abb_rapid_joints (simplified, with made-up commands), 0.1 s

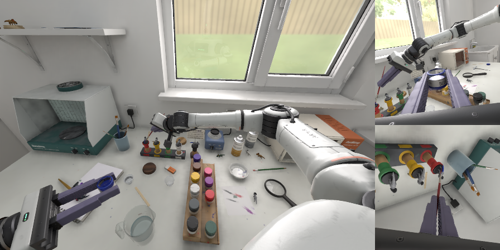R joints 76 47 -89 88 -144 39 -71, 712 -242 167, 81 13 -57, 34 69 64, 5. L joints 34 41 -45 102 -45 48 -80, 430 -11 252, 0 -100 0, -100 0 0, 36. Torso joints 334. Base. Head -35 34. Camera 143 -51 582, 68 -47 -56, -57 -82 0
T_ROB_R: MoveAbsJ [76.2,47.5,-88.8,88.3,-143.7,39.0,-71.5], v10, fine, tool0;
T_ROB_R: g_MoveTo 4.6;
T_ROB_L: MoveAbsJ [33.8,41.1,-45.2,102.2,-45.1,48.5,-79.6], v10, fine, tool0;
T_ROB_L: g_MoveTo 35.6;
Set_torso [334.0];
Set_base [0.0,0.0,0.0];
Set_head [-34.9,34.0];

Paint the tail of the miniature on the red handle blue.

T_ROB_R: MoveAbsJ [76.3,47.4,-88.8,88.3,-143.6,39.0,-71.6], v20, fine, tool0;
T_ROB_R: g_MoveTo 0.0;
T_ROB_L: g_MoveTo 0.2;
